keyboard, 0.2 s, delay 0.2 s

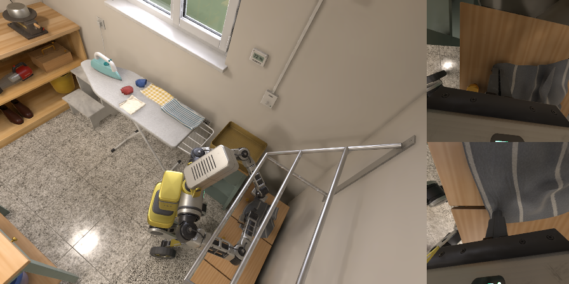R 489 1565 444, -2 100 1, 93 3 -36, 0. L 606 1548 644, 13 98 14, 79 -2 -61, 2. Base. Camera 2195, 14 80 58, 98 -18 0

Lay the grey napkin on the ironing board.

R> a1 r2 L> x2
